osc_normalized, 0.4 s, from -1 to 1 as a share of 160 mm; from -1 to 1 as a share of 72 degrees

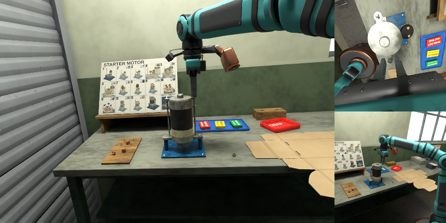R 702 -8 240, 0 0 -100, 88 -47 0, 24. Camera 61 352 385, 90 -35 -28, -38 -92 -8

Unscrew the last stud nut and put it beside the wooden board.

[0.001, -0.002, -0.001, 0.005, 0.000, 0.178, 1.00]
